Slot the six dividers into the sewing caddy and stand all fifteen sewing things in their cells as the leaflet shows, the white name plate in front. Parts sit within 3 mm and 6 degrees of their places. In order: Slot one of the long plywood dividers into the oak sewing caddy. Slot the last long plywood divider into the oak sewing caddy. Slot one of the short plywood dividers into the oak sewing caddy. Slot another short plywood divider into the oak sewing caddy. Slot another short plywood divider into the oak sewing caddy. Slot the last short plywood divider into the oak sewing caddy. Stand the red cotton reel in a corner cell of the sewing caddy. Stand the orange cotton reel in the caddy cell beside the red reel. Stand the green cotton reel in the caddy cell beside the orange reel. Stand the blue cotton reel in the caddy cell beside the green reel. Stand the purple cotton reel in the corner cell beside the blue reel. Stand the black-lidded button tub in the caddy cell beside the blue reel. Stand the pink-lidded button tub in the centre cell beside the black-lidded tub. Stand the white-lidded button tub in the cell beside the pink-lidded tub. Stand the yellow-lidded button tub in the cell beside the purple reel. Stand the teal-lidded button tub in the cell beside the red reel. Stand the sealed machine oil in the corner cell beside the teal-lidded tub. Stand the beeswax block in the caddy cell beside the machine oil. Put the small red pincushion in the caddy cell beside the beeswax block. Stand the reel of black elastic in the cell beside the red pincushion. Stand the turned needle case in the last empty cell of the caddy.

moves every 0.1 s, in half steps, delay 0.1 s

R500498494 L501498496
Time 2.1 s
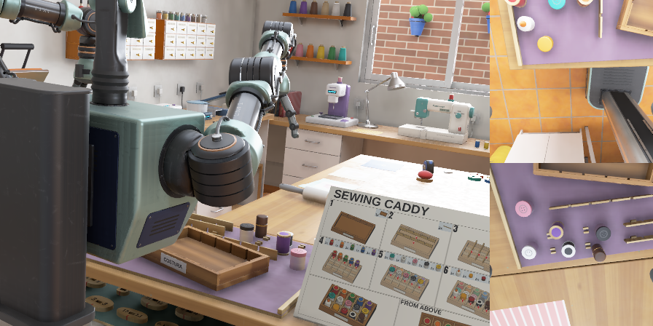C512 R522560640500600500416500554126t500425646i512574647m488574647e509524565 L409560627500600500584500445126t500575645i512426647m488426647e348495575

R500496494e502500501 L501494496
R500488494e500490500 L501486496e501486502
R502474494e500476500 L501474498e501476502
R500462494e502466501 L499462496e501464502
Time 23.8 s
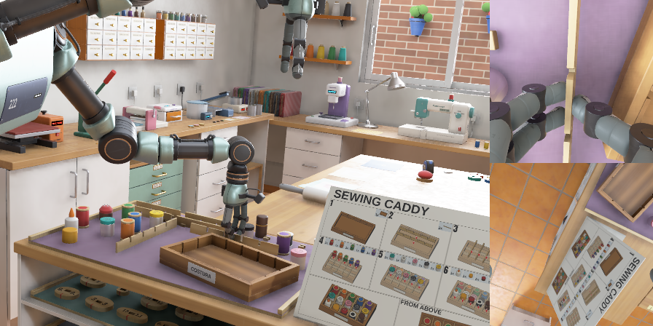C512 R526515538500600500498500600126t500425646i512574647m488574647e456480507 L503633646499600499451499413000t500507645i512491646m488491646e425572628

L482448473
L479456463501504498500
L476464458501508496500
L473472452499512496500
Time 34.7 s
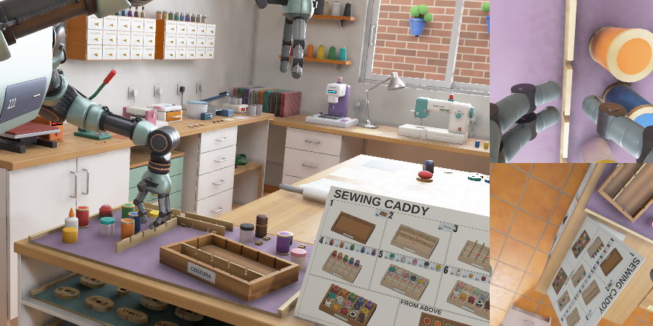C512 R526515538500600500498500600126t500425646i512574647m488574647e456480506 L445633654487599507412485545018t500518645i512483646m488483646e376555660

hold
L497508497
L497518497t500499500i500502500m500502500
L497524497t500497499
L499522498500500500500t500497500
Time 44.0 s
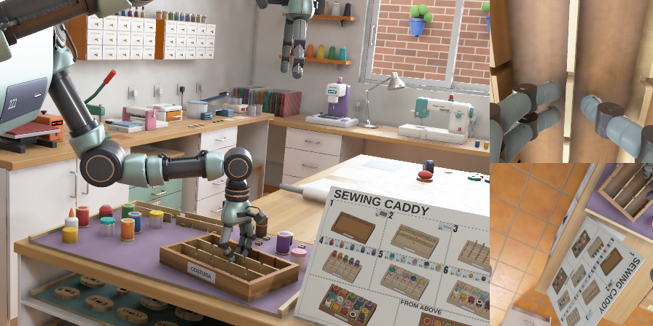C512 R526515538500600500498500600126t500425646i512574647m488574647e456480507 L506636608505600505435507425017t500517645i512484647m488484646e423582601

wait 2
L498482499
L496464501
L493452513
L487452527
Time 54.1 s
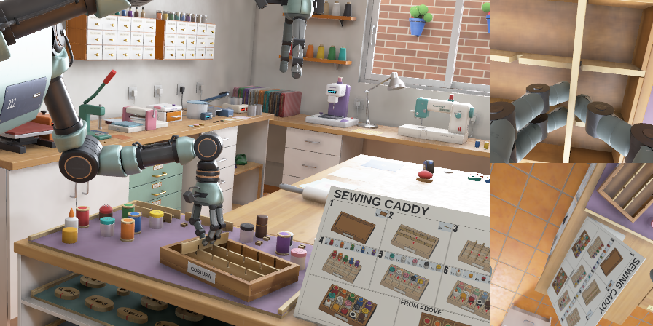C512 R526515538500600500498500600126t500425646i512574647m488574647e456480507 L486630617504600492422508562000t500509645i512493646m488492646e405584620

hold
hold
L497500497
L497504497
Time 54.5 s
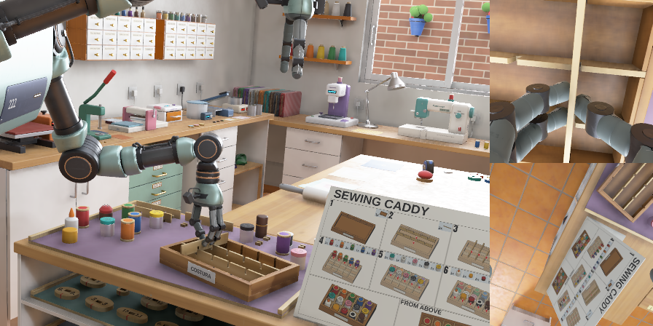C512 R526515538500600500498500600126t500425646i512574647m488574647e456480507 L486630617503600492422508563000t500509645i512493646m488492646e405585620

L497508497
L499510498
L498510499
L498510499
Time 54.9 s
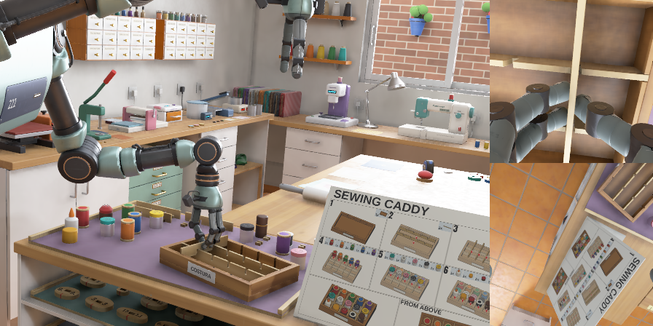C512 R526515538500600500498500600126t500425646i512574647m488574647e456480507 L486633617503600492423508563000t500509645i512493646m488492646e405585619

L499510498
L497510497
L497508497t500489495i500512494m500508497
Lt500499500i500501500m500501500
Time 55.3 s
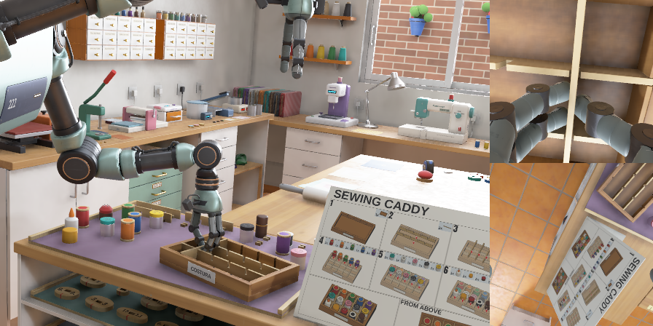C512 R526515538500600500498500600126t500425646i512574647m488574647e456480507 L486635617503600492423508563000t500509645i512493646m488492646e404585619

Lt500501500i500499500m500499500
Lt500502500i500498500m500497500
Lt500503499i500497499m500496499
Lt500507500i500492500m500493500
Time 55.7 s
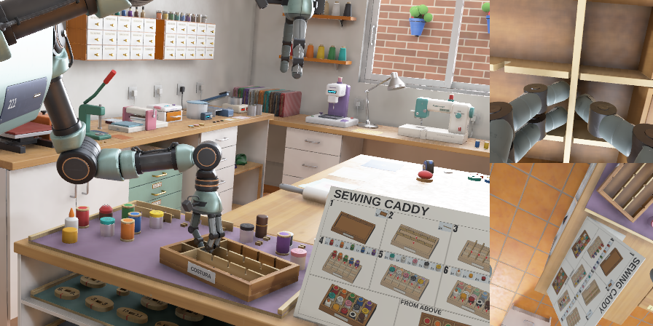C512 R526515538500600500498500600126t500425646i512574647m488574647e456480507 L486635617503600492423508563004t500511646i512491647m488490646e404585619

hold
Lm500496501
hold
hold
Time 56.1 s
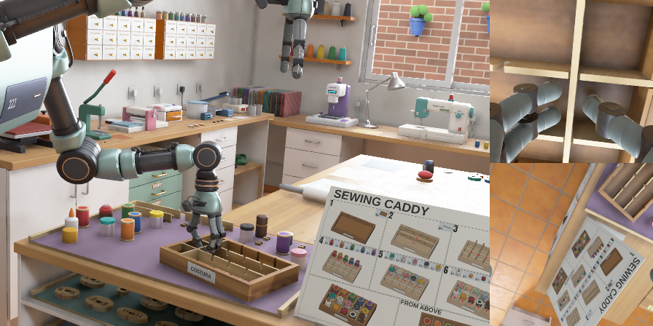C512 R526515538500600500498500600126t500425646i512574647m488574647e456480507 L486635617503600492423508563017t500518646i512483647m488484647e404585619

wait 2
L498480499
L499462502
L504450516
L508450533500504500500
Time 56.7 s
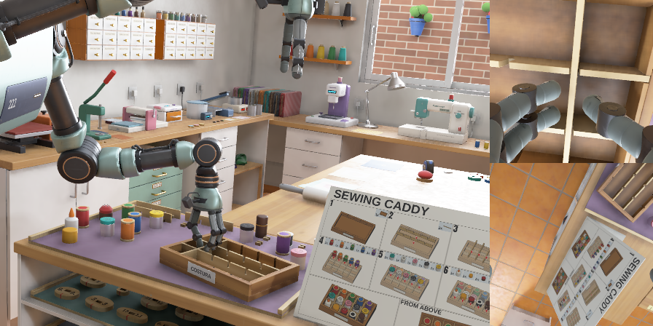C512 R526515538500600500498500600126t500425646i512574647m488574647e456480507 L486632617504600492423508563018t500518646i512483647m488484647e405585620

L515462560502514499500
L519478575502526499500
L519492575502534499500
L516498564504538499500
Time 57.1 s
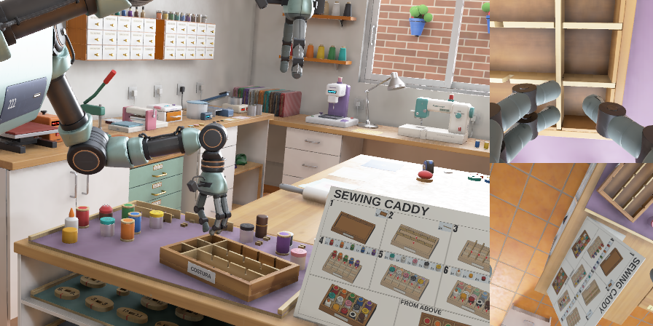C512 R526515538500600500498500600126t500425646i512574647m488574647e456480507 L489625628503600493429508570018t500518646i512483647m488484647e408580629

L512500557505540497500
L510500554505538497500
L507500553505538497500
L506500555504538499500
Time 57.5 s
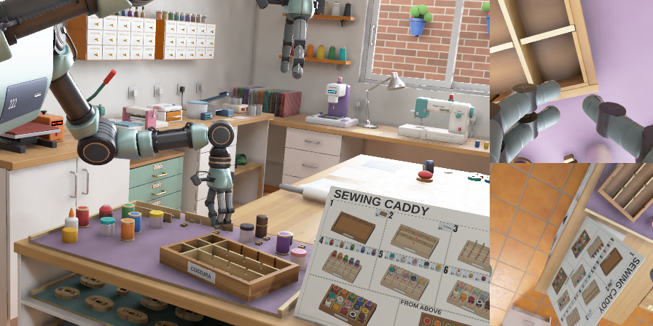C512 R526515538500600500498500600126t500425646i512574647m488574647e456480507 L493625643503600494453506588018t500518646i512483647m488484647e412574636

L504502557504540499500
L500502556504538499500
L496502555504538499500
L494500554504538499500
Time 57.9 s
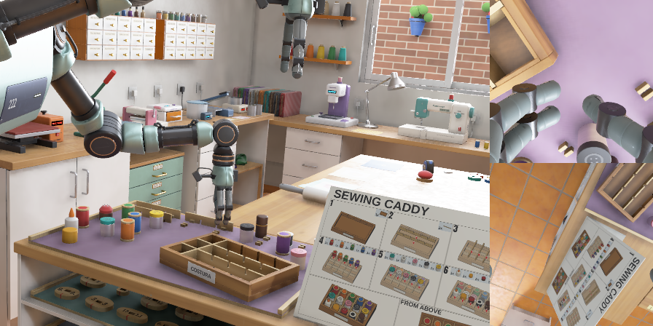C512 R526515538500600500498500600126t500425646i512574647m488574647e456480507 L493626655502600496479504598018t500518646i512483647m488484647e414570640

L491500556504540499500
L488502555504538499500
L486502554502538499500
L483502556502538499500
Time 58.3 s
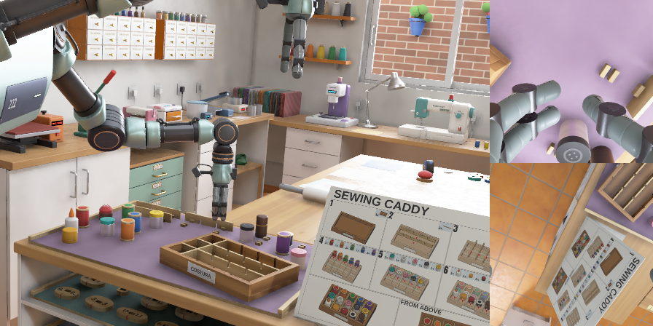C512 R526515538500600500498500600126t500425646i512574647m488574647e456480507 L492627665501600498503502600018t500518646i512483647m488484647e415568643

L481502555504540501500
L479502555504538501500
L475504562504536501500
L473508570504532499500
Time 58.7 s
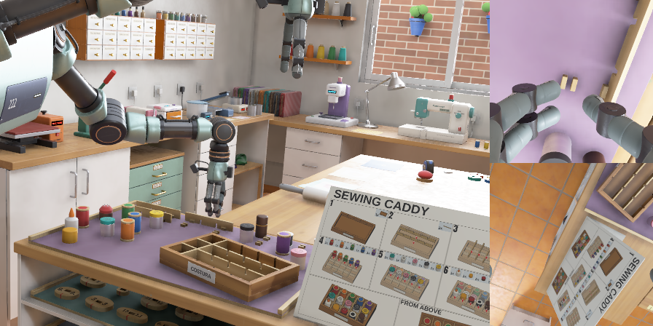C512 R526515538500600500498500600126t500425646i512574647m488574647e456480506 L489628677500600499531500595018t500518646i512483647m488484647e414564647

L475512562502522499500
L481514547
L489512526500502500500
L493510511
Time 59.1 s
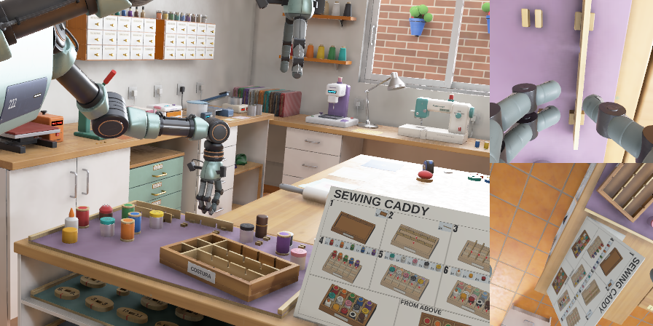C512 R526515538500600500498500600126t500425646i512574647m488574647e456480506 L485631690501600500545499589018t500518646i512483647m488484647e415560650

L496504501
L496500499
hold
hold
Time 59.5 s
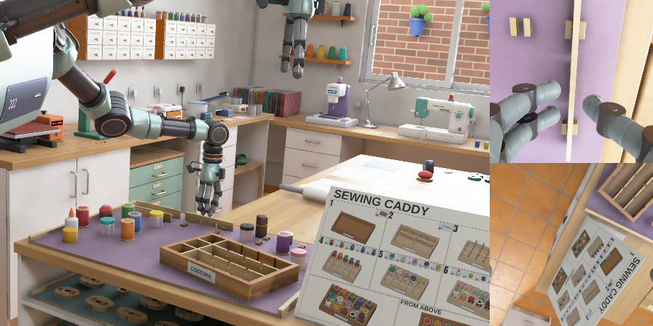C512 R526515538500600500498500600126t500425646i512574647m488574647e456480506 L484633691500600500545499589018t500518646i512483647m488484647e416560650

L497508497
L497518497
L497524497
L497522497t500495500i500505500m500505500
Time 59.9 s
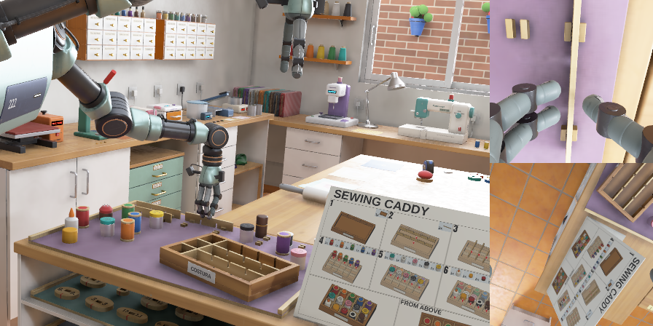C512 R526515538500600500498500600126t500425646i512574647m488574647e456480506 L484636692500600500546499589018t500518646i512483647m488484647e417560649

L497516497t500494500i500506500
L498508499t500494500m500505500
L496502499t500494500i500506500m500506500
Lt500494500i500506500m500505500
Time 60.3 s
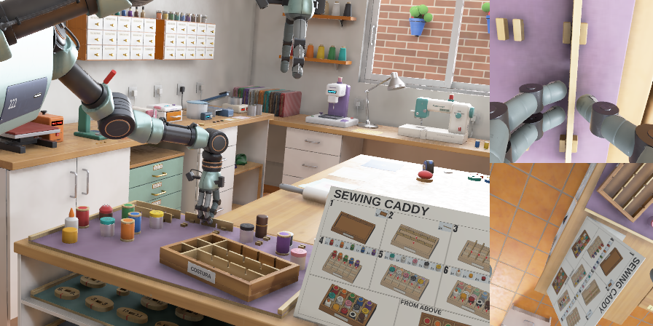C512 R526515538500600500498500600126t500425646i512574647m488574647e456480506 L484639692500600500546499589007t500512646i512488647m488488647e419561648

Lt500494500i500506500m500506500
Lt500498499i500502499m500502499
Lt500490495i500507496m500507496
Lt500483490i500513493m500513493
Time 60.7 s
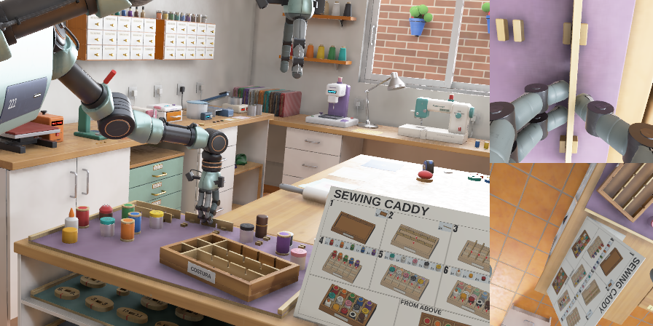C512 R526515538500600500498500600126t500425646i512574647m488574647e456480506 L484639692500600500545499589002t500510647i512491648m488491647e419561648

L499496498t500478487i500517491m500517491
L499486496t500479488m500516492
L497476495t500480489
L497462497
